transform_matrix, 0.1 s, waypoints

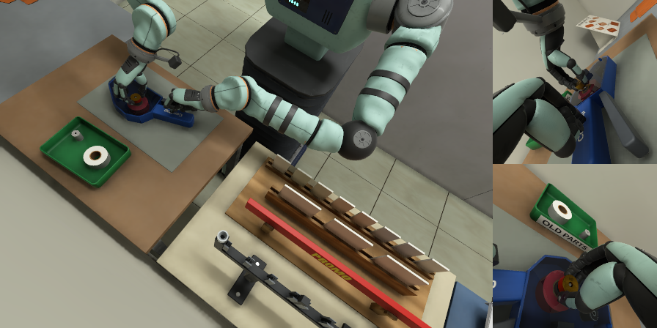R 507 -246 900, 0 2 -100, 95 -30 0, 18, tips 12 24 104, 20 55 106, 5 55 105. L 470 -148 890, 23 -37 -90, -48 76 -43, 0, tips 18 -37 68, 14 -43 105, 5 -37 63. Base. Camera 764 196 1483, -43 -15 -89, -57 81 14
right matrix: 0.303 0.953 0.001 0.507 0.953 -0.303 0.015 -0.246 0.015 -0.003 -1.000 0.900; gripper: 0.018; thumb: 0.012 0.024 0.104; index: 0.020 0.055 0.106; middle: 0.005 0.055 0.105
left matrix: -0.847 -0.478 0.230 0.470 -0.531 0.763 -0.368 -0.148 0.001 -0.434 -0.901 0.890; gripper: 0.000; thumb: 0.018 -0.037 0.068; index: 0.014 -0.043 0.105; middle: 0.005 -0.037 0.063
base: 0.000 0.000 0.000

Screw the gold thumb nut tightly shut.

right matrix: 0.008 1.000 -0.002 0.508 1.000 -0.008 0.004 -0.247 0.004 -0.002 -1.000 0.898; gripper: 0.024; thumb: 0.011 0.021 0.104; index: 0.020 0.057 0.105; middle: 0.005 0.058 0.105
left matrix: -0.846 -0.483 0.225 0.472 -0.533 0.768 -0.354 -0.148 -0.002 -0.419 -0.908 0.879; index: 0.014 -0.044 0.104; middle: 0.005 -0.036 0.062
base: -0.001 0.000 0.000
